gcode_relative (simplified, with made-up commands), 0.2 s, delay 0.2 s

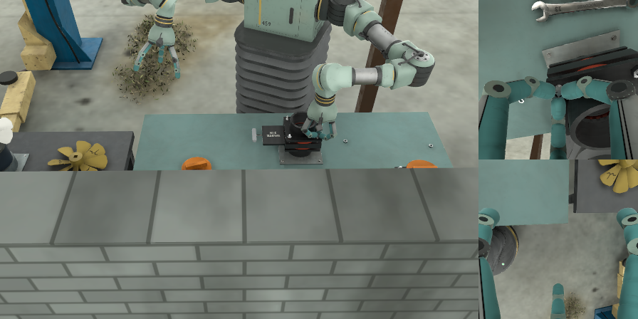R 431 -322 1073, 33 -9 -94, -9 -99 6, 142, tips 0 -82 147, 71 41 147, -71 41 147. L 436 279 971, 0 0 -100, 64 -77 0, 9, tips 0 13 132, 11 -6 132, -11 -6 132. Base. Camera 1504 475 1979, -62 -28 -73, -41 91 -1

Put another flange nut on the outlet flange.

T2 G91 G1 X0.0 Y0.0 Z0.0 A0.0 B0.0 C0.0 S0.0
